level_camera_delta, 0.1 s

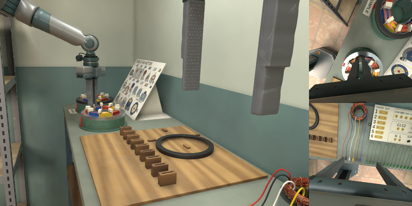R 78 45 293, 0 100 0, 37 0 -93, 128. L -267 246 1086, 1 100 1, 52 -1 86, 11. Base. Camera 331, 1 21 98, 100 -3 0

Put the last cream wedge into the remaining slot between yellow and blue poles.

R500500500 L500502500500500500489 B500500500
